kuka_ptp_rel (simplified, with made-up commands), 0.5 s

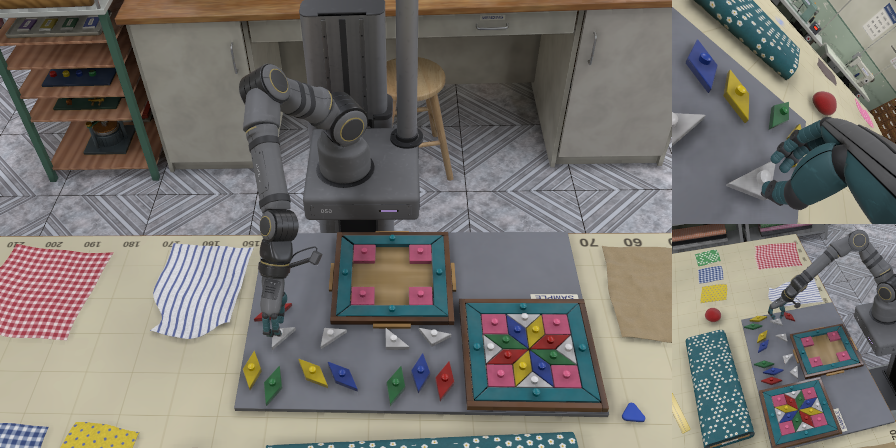R joints -122 -43 -124 101 -76 30 54, 570 -112 53, 0 0 -100, 97 -23 0, 19, tips 12 23 105, 20 55 106, 5 55 105. Torso joints 540. Base. Camera 1477 152 1270, -70 -9 -71, -6 100 -7

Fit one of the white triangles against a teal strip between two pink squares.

PTP_REL {A1 -1.22, A2 -1.10, A3 -1.59, A4 -0.34, A5 -1.84, A6 -0.71, A7 1.74}
GRIP(19.2)
